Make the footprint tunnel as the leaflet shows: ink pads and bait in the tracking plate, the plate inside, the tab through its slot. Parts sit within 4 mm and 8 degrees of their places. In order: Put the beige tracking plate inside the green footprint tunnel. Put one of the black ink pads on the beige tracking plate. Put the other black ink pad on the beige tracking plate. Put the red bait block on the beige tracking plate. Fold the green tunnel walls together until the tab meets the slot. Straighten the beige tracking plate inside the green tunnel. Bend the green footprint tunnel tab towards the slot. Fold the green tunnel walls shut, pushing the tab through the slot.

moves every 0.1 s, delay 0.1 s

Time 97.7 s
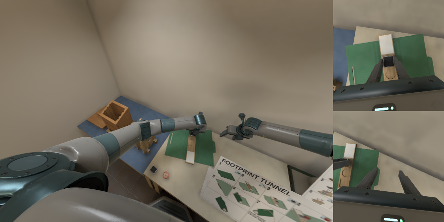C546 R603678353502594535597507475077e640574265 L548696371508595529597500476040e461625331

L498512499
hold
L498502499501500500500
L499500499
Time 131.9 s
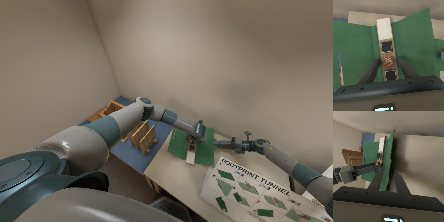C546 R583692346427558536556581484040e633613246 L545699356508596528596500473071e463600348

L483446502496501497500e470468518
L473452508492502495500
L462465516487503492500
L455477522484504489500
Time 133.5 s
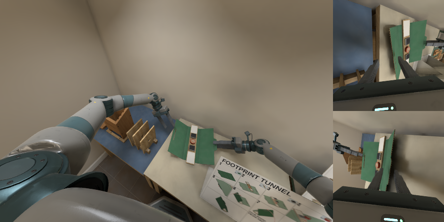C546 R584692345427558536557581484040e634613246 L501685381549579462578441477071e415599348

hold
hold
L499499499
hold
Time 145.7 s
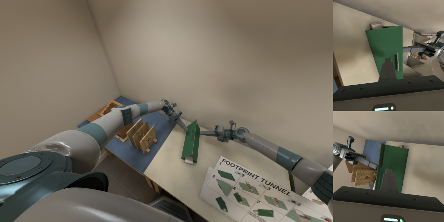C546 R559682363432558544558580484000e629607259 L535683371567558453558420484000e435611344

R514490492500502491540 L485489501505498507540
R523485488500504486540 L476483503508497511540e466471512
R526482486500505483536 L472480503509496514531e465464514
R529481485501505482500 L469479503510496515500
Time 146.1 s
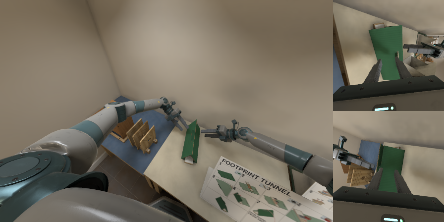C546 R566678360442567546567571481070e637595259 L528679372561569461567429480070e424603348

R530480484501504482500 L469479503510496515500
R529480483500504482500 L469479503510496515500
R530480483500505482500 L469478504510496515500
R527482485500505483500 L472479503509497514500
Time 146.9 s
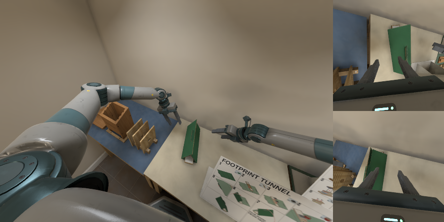C546 R583667352473582551586545474070e646573256 L512667375540590481586456474070e410582353

R500499500500500499500
hold
L499499498
hold
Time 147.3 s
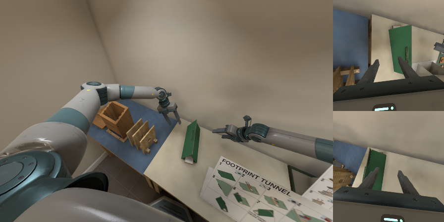C546 R583667352473582550586544474070e645573256 L511667375540590480586456474070e411581353

R499499498
hold
hold
hold
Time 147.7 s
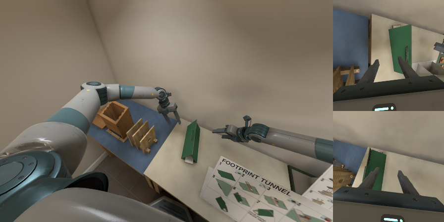C546 R583667352473582550586544474070e645573256 L511667375540590480586456474070e410582353

hold
hold
hold
hold
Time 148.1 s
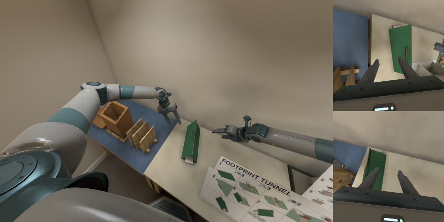C546 R583667352473582550586544474070e645573256 L511667375540590480586456474070e410582353

done
